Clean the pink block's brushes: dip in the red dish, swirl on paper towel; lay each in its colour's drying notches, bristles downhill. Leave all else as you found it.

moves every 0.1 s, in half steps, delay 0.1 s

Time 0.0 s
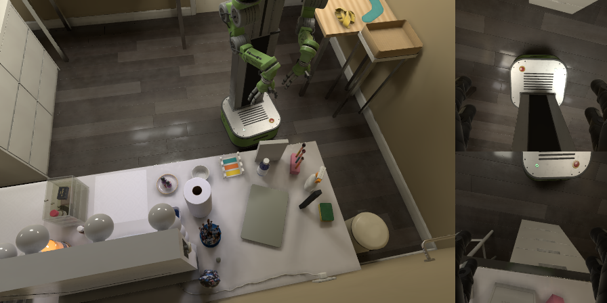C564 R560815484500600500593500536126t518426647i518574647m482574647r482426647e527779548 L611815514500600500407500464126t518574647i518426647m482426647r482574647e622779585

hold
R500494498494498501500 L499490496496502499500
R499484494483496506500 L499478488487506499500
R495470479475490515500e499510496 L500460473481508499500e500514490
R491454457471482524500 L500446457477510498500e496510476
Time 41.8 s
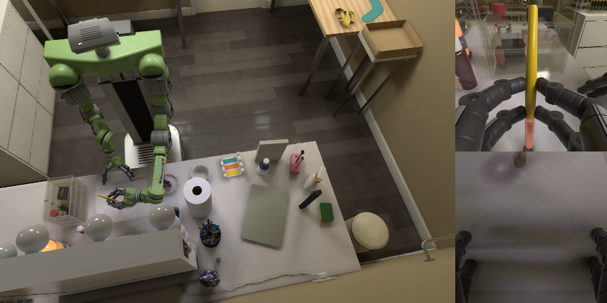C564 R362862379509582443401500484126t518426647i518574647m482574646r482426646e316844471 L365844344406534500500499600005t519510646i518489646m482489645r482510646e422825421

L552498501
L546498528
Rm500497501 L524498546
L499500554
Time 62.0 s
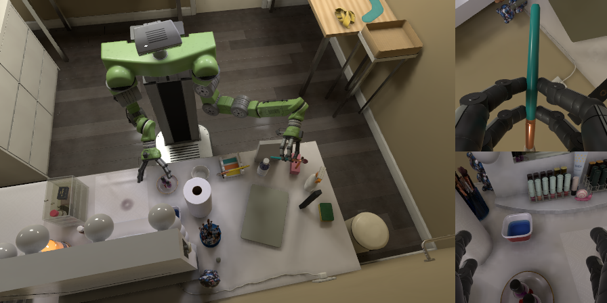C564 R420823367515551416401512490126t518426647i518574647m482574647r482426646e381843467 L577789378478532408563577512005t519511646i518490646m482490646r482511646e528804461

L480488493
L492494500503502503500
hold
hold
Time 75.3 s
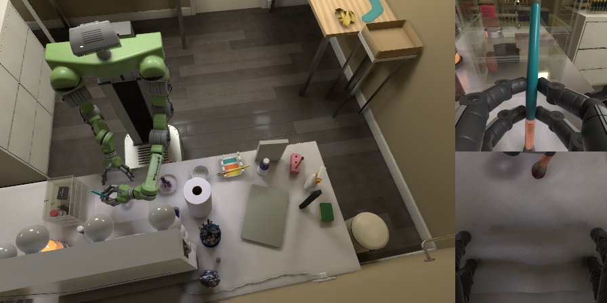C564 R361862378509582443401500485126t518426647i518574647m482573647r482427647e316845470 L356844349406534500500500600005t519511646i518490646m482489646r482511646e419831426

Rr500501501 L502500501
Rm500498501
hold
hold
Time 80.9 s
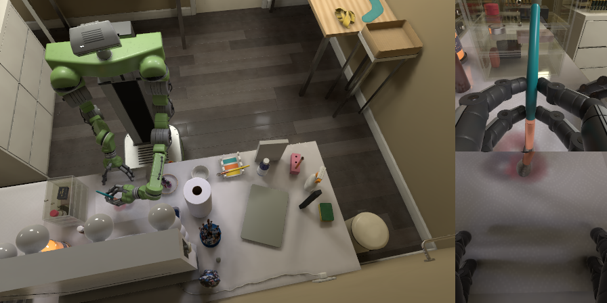C564 R362862378509582443401500485126t518426647i518574647m482575646r482426646e316845470 L361844349406534499499500600005t519511646i518490646m482489646r482511646e421829426

L464500464
L486500452m501530484
Rr500504502 L515500453
L538498464
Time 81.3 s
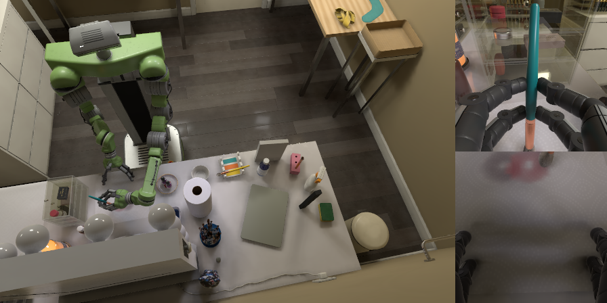C564 R361862378508582443401500485126t518426647i518574647m482574647r482426646e316845470 L355844342406534500500500600005t519511646i518490646m482489646r482511646e418826420

L552498487
L551498516
Rm500494501 L536498538
Rr500504502 L513498552
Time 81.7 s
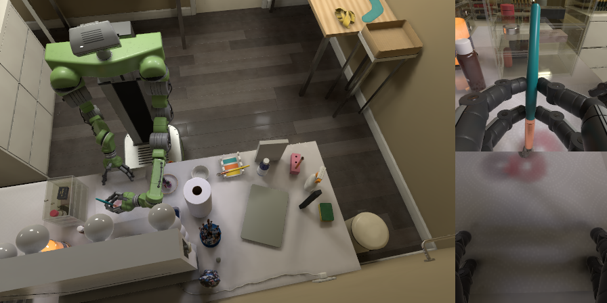C564 R361862378509582443401500485126t518426647i518574647m482574647r482426646e316845470 L364844341406534499499500600005t519511646i518490646m482489647r482510646e422824417

L486500551
Rm500495502 L460500539
L448500515
L448502488
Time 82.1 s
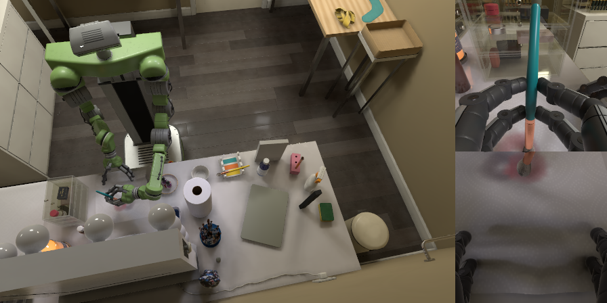C564 R361862378509582443401500485126t518426647i518574647m482573646r482426647e316845470 L360844349406534499499500600005t519511646i518490646m482489647r482510646e421829426

Rm500496502 L464500464
L487500450
L515498451
Rr500505502 L538494464
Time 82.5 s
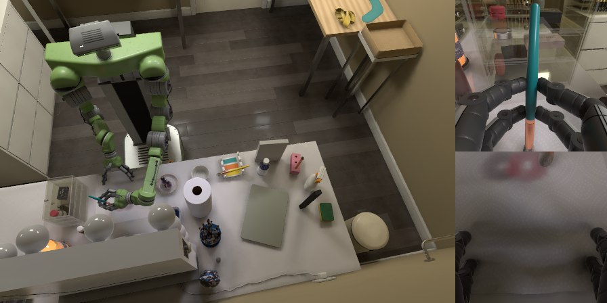C564 R361862378509582443401500485126t518426647i518574647m482573647r482426647e316845470 L355844342406534500500499600005t519511646i518490646m482489647r482510646e418825420

Rm500497502 L540484486
L522468507
L504466516
L499480511
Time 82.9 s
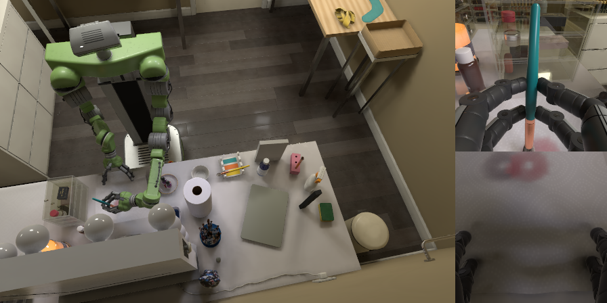C564 R362862378509582443401500485126t518426647i518574647m482574647r482426647e316845470 L361840339406534499499500600005t519511646i518490646m482489647r482510646e420822416

Rr500504501
hold
hold
hold
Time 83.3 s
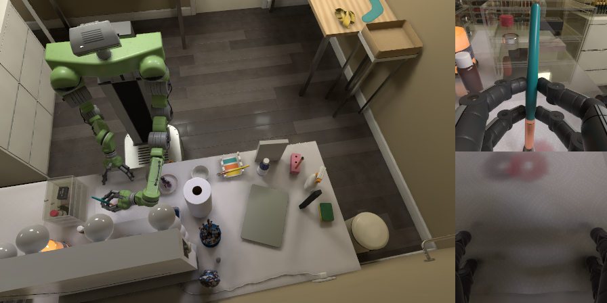C564 R362862378508582443401500485126t518426647i518574647m482574647r482426647e316845470 L361839340406534500499500600005t519511646i518490646m482489647r482510646e420822417

Rm500497501
Rr500503502 L496498501
hold
hold
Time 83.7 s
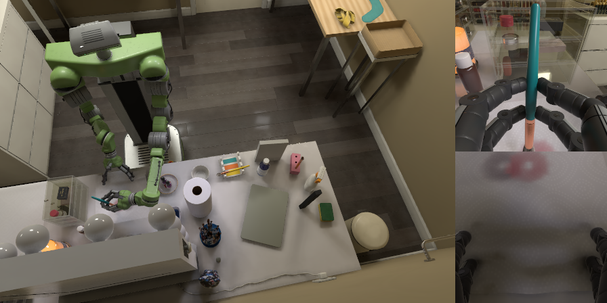C564 R362862378508582443401500485126t518426647i518574647m482574647r482426647e316845470 L360839340406534500500500600005t519511646i518490646m482489647r482510646e420822417

hold
hold
hold
hold
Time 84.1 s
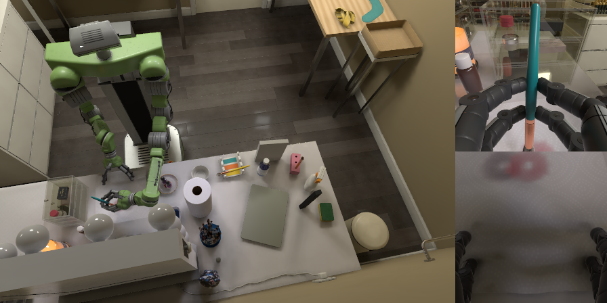C564 R362862378509582443401500485126t518426647i518574647m482574647r482426647e316845470 L360839340406534500500500600005t519511646i518490646m482489647r482510646e420822417

R499504502r500504501 L504494499495504489500
R499494502m500498500 L511490495490508478500
R500478500 L524484488482512469500
R500462500498500499500r500501500 L540482486474514463500
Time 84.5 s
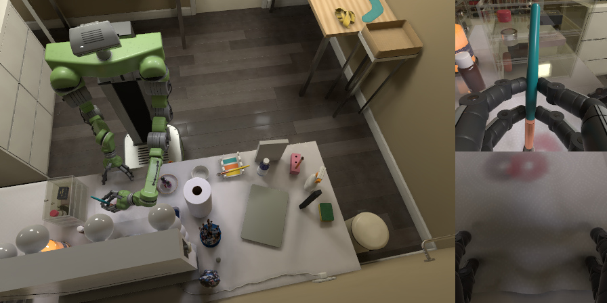C564 R361861378509582443401500485126t518426647i518574647m482572647r482429648e316845470 L362838339410543501503504600005t519511646i518490646m482489647r482510646e420819416

R499448496491502496500m500502499r500498499 L562480483463520460500
R496438491482504494500r500497499 L581480484454526458500
R493428481477506491500m500502500r500497499 L593480491449530459500
R491420473475506490500 L595482499447532462500
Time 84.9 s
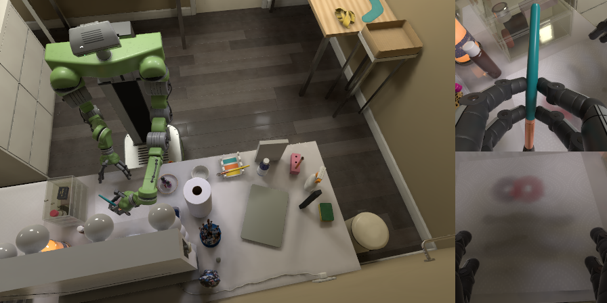C564 R361850376510577437401502487126t518426647i518574647m482573647r482428647e317843469 L376835335426567498523528593005t519511646i518490646m482489647r482510646e421812411

R491414471472506488500m500501500 L597484509448536464500
R491416471470506489500e505500495 L597486519448538466500e524520521
R489426474472506488500 L600486531448540466500
R490438478477504489500 L602486538450540465500
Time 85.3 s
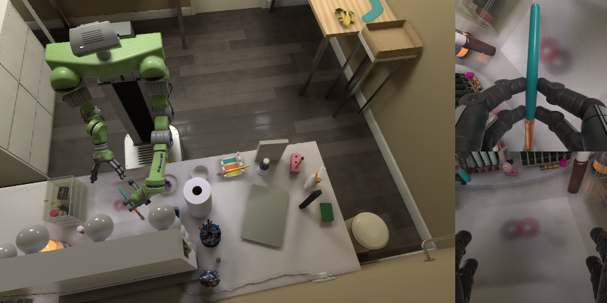C564 R359833370513562423401508490126t518426647i518574647m482574647r482427647e318843468 L397832337442580486554550568005t519511646i518490646m482489647r482510646e426813415

R494450485482504492500 L603486549452542463500
R495464489484504496500 L603490557453544462500e523518560
R499480494e504508493 L603492565457544461500e520510571
R498492500 L602492571461542460500t499479489i501532479m501531483r501468480e517508576
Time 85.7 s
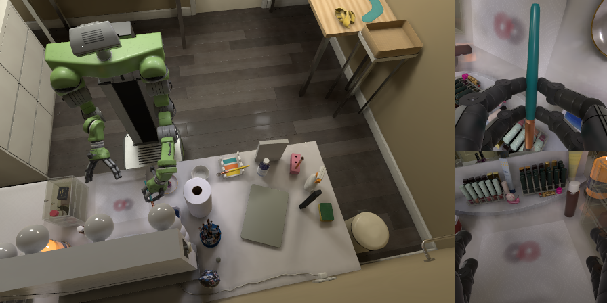C564 R358823366514552415401512491126t518426647i518574647m482574647r482426647e320844466 L419829346458586471582550529005t519511646i518490646m482489647r482510646e431819425

L601494576465542459500
R499498502500500498500e500500500 L599494576469540460500e514514573
Re501506498 L598498579473538459500
R500500500 L597500581478538460500
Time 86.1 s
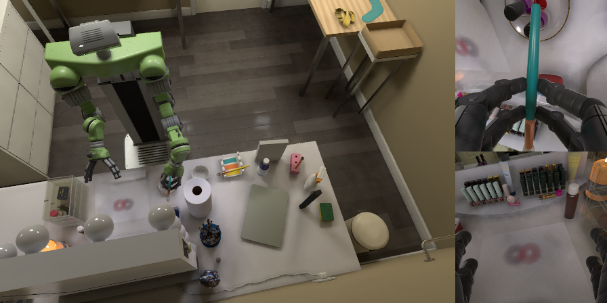C564 R357823366514551415401512491126t518426647i518574647m482574647r482426647e320844466 L441828361473587458596527493005t518511646i518490646m482489647r482510646e435822441

L595502583482536459500
L595504582486534460500
L597508581490534459500
L598510579494534460500
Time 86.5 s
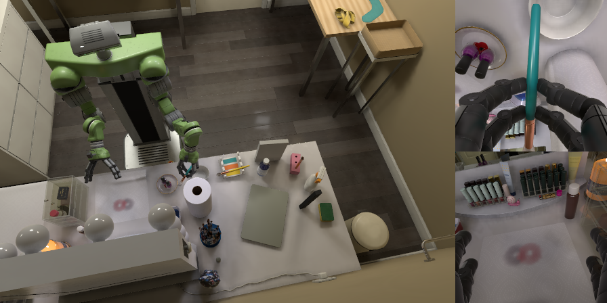C564 R358823366514551415401512491126t518426647i518574647m482574647r482426647e320845466 L462829377486586452594496467005t518511646i518490646m482489647r482510646e438827452

L597512577499532461500
L597516577504532460500
L598518572511534460500
L601522567519536460500
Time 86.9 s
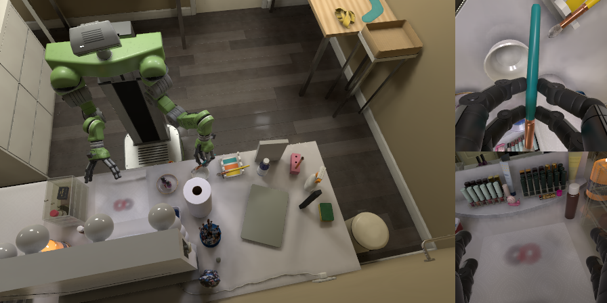C564 R358823366514551415401512491126t518426647i518574647m482574647r482426647e320845466 L483831393500588453579471446005t518511646i518490646m482489647r482510646e440829459

L604526561528538462500
L602530553536540464500
L588530540544540468500
L570528526549540473500
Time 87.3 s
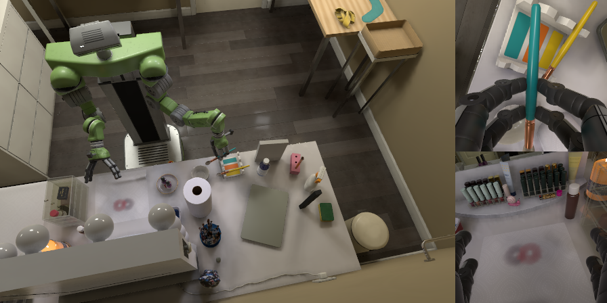C564 R358823366514551415401512491126t518426647i518574647m482574647r482426647e320845466 L505837405512595470552469420005t518511646i518490646m482489647r482510646e446825459

L547524513547534482500
L526518504542528487500
L511510501533522492500
L502506500524516496500
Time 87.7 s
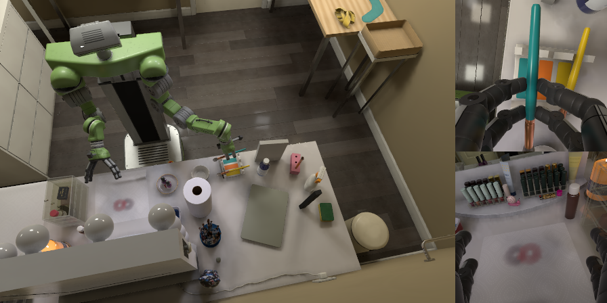C564 R358823366514551415401512491126t518426647i518574647m482574647r482426647e320845466 L514842408519598498529492405005t518511646i518490646m482489647r482510646e451820453

L498502500514508499500
hold
hold
L499518502
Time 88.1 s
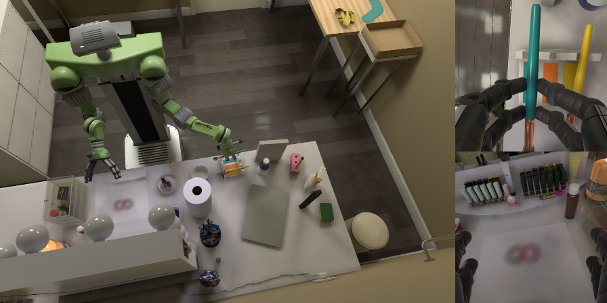C564 R358823366514551415401512491126t518426647i518574647m482574647r482426647e320845466 L514843408520598505523501403005t518511646i518490646m482489647r482510646e451818450

L500536506e494526508
L501546506e490530509
L500542502
L498534500
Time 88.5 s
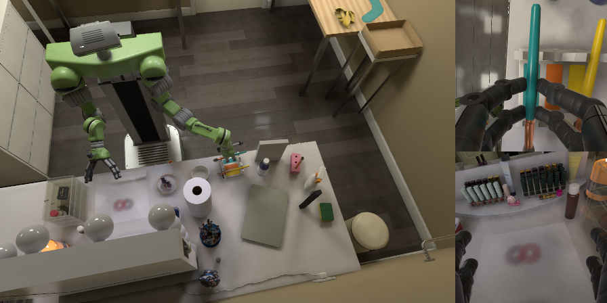C564 R358823366514551415401512491126t518426647i518574647m482574647r482426647e320845465 L515850409520598505524500403005t518511646i518490646m482489647r482510646e451822451

L496524501
L496514501
L498506500t500483492i500525486m500524488r500475486
Lt500494498i500509496m500509497r500491496
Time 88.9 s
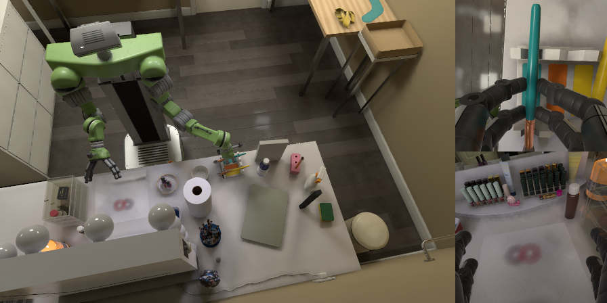C564 R358823366514551415401512491126t518426647i518574647m482574647r482426647e320845465 L515855409520598505524501403005t518511646i518490646m482489647r482510646e450826452

Lt500501500i500499500m500499500r500501500
L499498502t500501500i500499500m500499500r500501500
Lt500502500i500499500m500498500r500501500
Lt500502500i500499500m500498500r500501500
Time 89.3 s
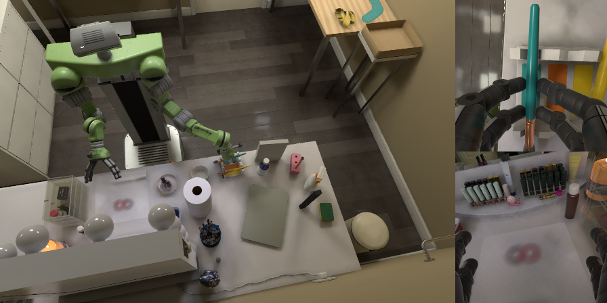C564 R358823366514551415401512491126t518426647i518574647m482574647r482426647e320845465 L515855409520598505524500403010t518513646i518487647m482487647r482513646e450827452

Li500499499
Lr500501499
Lt500500499
hold
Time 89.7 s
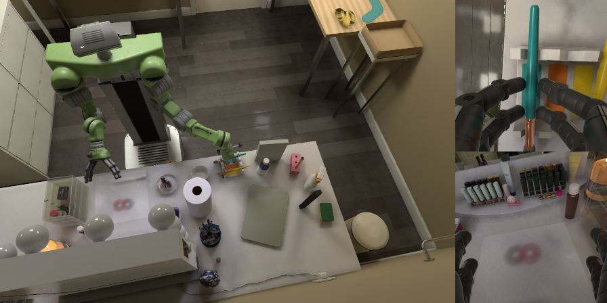C564 R358823366514551415401512491126t518426647i518574647m482574647r482426647e320845465 L515855409520598505524500403013t518515646i518486646m482485647r482514646e450827452

hold
Li500499501m500499500r500501501
Lt500501501i500498501
Lt500502501i500497501m500498500r500502501
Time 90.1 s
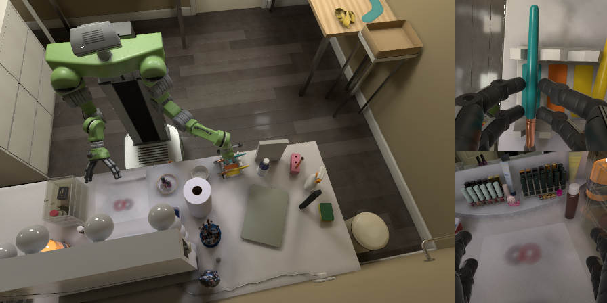C564 R358823366514551415401512491126t518426647i518574647m482574647r482426647e320845465 L515855409520598505524500403013t518515646i518486646m482485647r482515646e450827452

L498492500m500498499r500502500
L498482500
L498466500
L499454502
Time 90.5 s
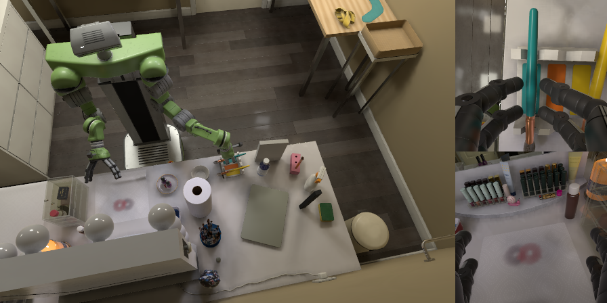C564 R358823366514551415401512491126t518426647i518574647m482574647r482426647e320845465 L515853409520598505524500403017t518516646i518483647m482483646r482517646e450825452

L499444502
L499440502496498501500t500502500i500499500m500499500r500501500
L500452502483492506500
L505466505470486514500
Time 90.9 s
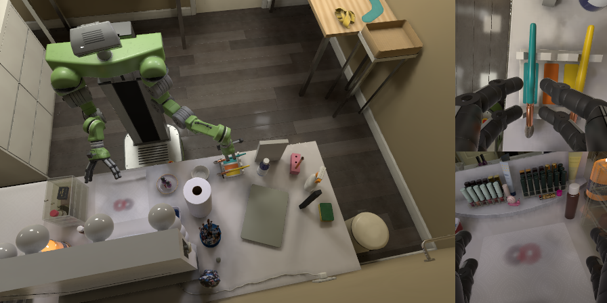C564 R358823366514551415401512491126t518426647i518574647m482574647r482426647e320845465 L515842409519598503524498403018t518517647i518483647m482482646r482517646e451817451

L514468505458480523500i500499500e526480529
L520460505450474529500e536484530
L526452504445472534500e544482534
L530444503443472537500e548480535
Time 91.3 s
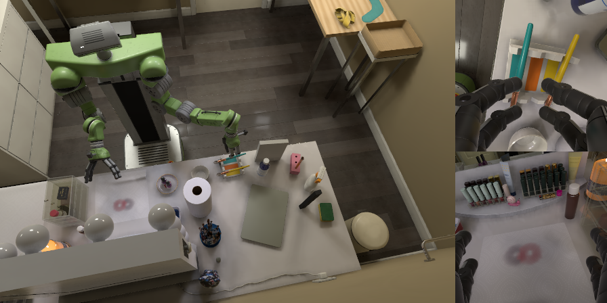C564 R358823366514551415401512491126t518426647i518574647m482574647r482426647e320845465 L517835409504597475542475413020t518518647i518482647m482482646r482518646e455813456

L532436502444470541500e550480535
Re499500502 L532432504447470542500e546482536
L532426504449472542500
L534420506449472544500
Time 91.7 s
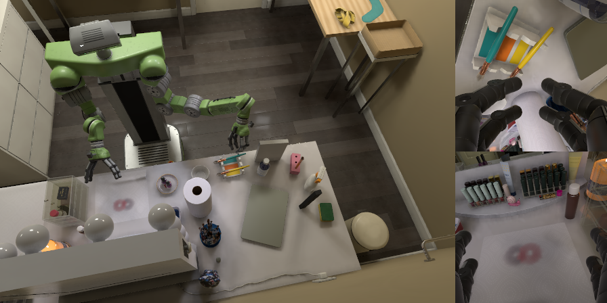C564 R358823366514551415401512491126t518426647i518574647m482574647r482426647e320845466 L524821408487578439568462437020t518518647i518482647m482482646r482518646e465808464

L534414506450472548500
L537410507451474549500
L539410509452474549500
L539414509454476547500
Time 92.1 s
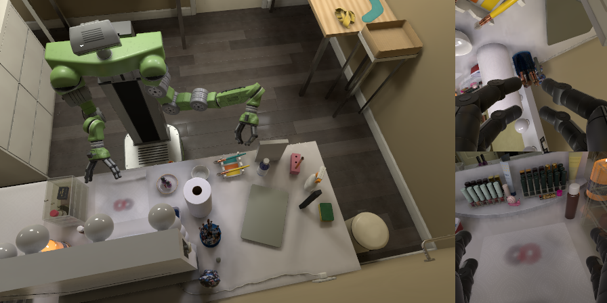C564 R358823366514551415401512491126t518426647i518574647m482574647r482426647e320845466 L532802408479546414589472464020t518518647i518482647m482482646r482518646e473803470

L535426508461480543500e521508517
L528440505467486539500e517514512
L519458503474490529500
L511472501481492521500
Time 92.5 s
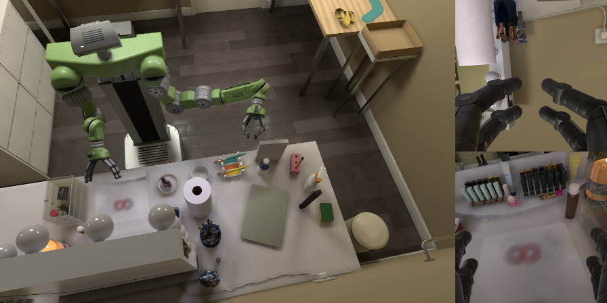C564 R358823366514551415401512491126t518426647i518574647m482574647r482426647e320845465 L539787409481516403598494480020t518518647i518482647m482482646r482518646e478803474

L502486501488496511500
hold
hold
L498500500
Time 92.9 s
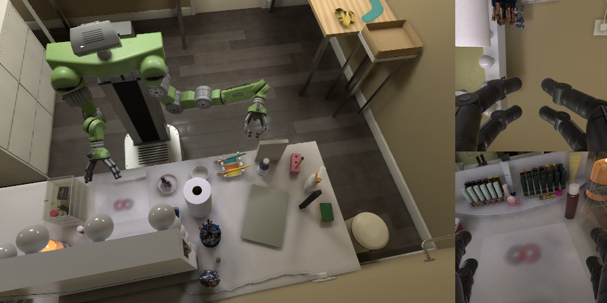C564 R358823366514551415401512491126t518426647i518574647m482574647r482426647e320845465 L540785409483509402599500483020t518518647i518482647m482482646r482518646e478804474

hold
hold
L496498501
hold
hold
L496498501
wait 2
B500502500
B501509500
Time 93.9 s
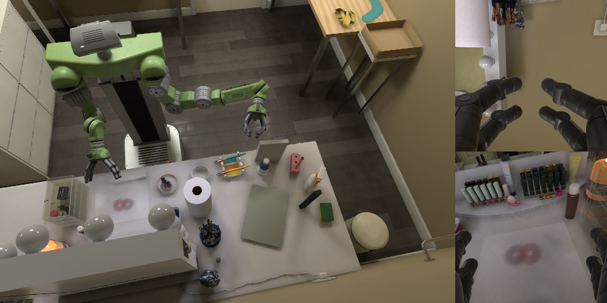C564 R358823366514551415401512491126t518426647i518574647m482574647r482426647e320845465 L540785409483509402599500483020t518518647i518482647m482482646r482518646e478804474

B503520500
L504500501500500502500 B505531500
B506541501
B507548501
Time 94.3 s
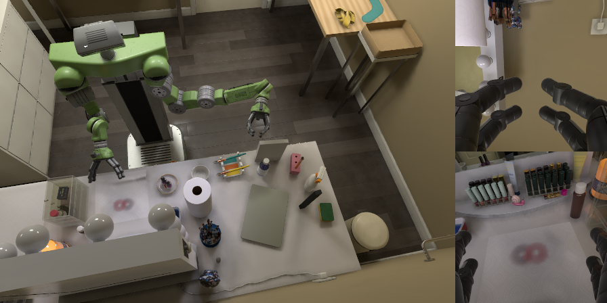C564 R364823366514551415401513491126t518426647i518574647m482574647r482426647e328845465 L546784409483509402599499483020t518518647i518482647m482482646r482518646e485804475

B508554501
B509558500
B509561500
B509561500
